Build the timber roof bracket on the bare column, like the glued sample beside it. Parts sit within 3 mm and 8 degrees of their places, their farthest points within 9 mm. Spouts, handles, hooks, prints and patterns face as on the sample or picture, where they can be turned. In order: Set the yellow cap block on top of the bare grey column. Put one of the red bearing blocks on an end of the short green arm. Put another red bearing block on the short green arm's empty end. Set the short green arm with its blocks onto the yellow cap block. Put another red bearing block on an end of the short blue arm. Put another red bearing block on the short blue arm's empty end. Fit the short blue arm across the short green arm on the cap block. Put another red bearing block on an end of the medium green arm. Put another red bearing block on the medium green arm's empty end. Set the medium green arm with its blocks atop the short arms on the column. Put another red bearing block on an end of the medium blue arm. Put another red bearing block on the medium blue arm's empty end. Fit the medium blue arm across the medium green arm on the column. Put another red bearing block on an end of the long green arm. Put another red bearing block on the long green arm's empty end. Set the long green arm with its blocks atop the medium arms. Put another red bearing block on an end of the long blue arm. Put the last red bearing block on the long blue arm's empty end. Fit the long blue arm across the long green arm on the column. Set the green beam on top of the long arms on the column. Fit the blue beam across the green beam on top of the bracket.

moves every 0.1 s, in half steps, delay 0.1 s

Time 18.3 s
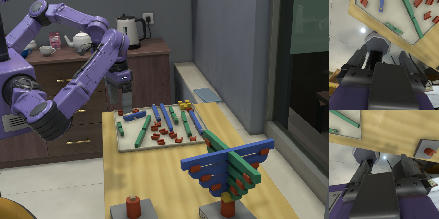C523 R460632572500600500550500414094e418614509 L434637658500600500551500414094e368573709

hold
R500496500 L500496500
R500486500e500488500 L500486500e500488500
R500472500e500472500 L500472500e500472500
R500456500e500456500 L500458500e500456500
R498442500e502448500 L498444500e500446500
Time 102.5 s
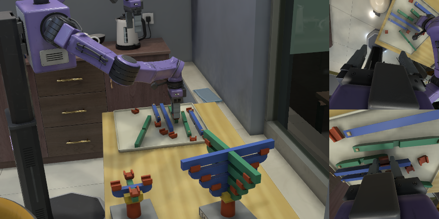C523 R508683667500600500516500401035e463608599 L465596710500600500540500409094e405533768

R491462486500494500500
R476456458500480500500
R459464429500466500500
R447486408500456500500e452464413
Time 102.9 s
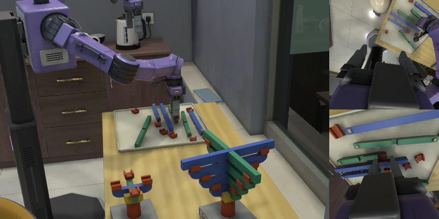C523 R507679665500600500519500402035e462605596 L465596710500600500540500409094e405533768

R441506399500452502500e444466413
R445520408500456502500
R454528424500462502500
R468530447500472500500
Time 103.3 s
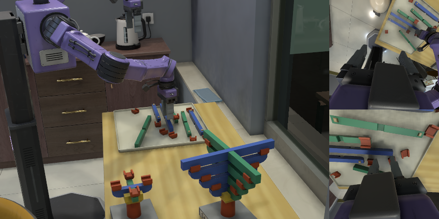C523 R498678650500600500542500409035e454600582 L465596710500600500540500409094e405533768

R480526467
R489518482500492500500
hold
hold
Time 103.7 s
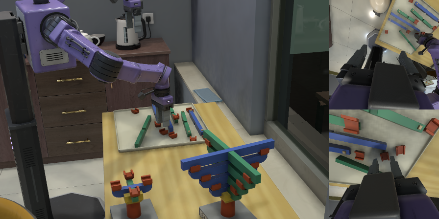C523 R494682643500600500553500415035e450597578 L465596710500600500540500409094e405533768

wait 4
R502500500
hold
hold
hold
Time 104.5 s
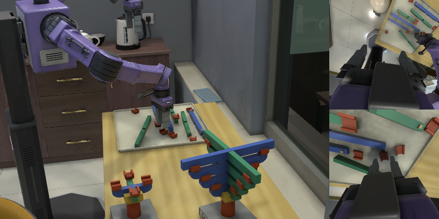C523 R494683643500600500553500415035e450597577 L465596710500600500540500409094e405533768

R502514502
R502528500
R500540500
R500544500
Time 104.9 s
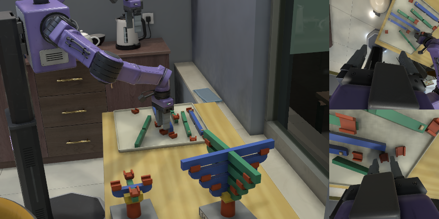C523 R494685643500600500553500415035e451598578 L465596710500600500540500409094e405533768

R498538500
R500528500
hold
hold
